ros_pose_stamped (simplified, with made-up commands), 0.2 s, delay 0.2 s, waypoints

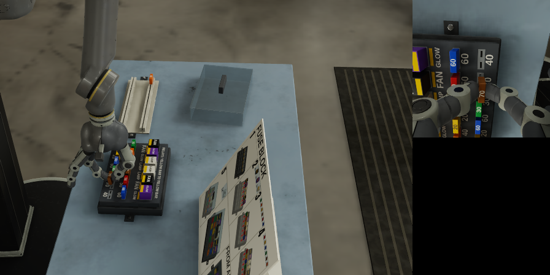R 372 -425 930, 0 -1 -100, -100 9 0, 2, tips 0 -13 175, 30 94 176, 0 12 177, -30 102 174. Camera 574 -1607 2027, 3 77 -64, 100 -4 0
pose: {position: {x: 0.3723, y: -0.4251, z: 0.9304}, orientation: {x: 0.674, y: -0.739, z: 0.003, w: 0.001}}
gripper: {position: 0.0021}
thumb: {thumb_x: 0.0000, thumb_y: -0.0133, thumb_z: 0.1748}
index: {index_x: 0.0303, index_y: 0.0941, index_z: 0.1759}
middle: {middle_x: 0.0000, middle_y: 0.0121, middle_z: 0.1772}
ring: {ring_x: -0.0303, ring_y: 0.1018, ring_z: 0.1741}

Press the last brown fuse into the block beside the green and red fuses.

pose: {position: {x: 0.3724, y: -0.4252, z: 0.9237}, orientation: {x: 0.675, y: -0.738, z: -0.001, w: -0.002}}
gripper: {position: 0.0000}
thumb: {thumb_x: 0.0000, thumb_y: 0.0069, thumb_z: 0.1641}
index: {index_x: 0.0303, index_y: 0.0941, index_z: 0.1758}
middle: {middle_x: 0.0000, middle_y: -0.0207, middle_z: 0.1583}
ring: {ring_x: -0.0303, ring_y: 0.1077, ring_z: 0.1697}
